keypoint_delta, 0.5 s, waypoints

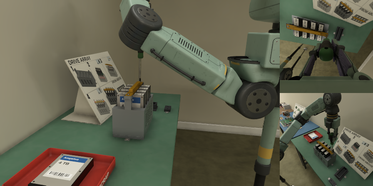R 4 54 964, -1 100 6, -2 -6 100, 31. Base. Camera 385, 0 27 96, 100 -1 0

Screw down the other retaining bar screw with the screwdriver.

R497502499482498542524503456 B500500500
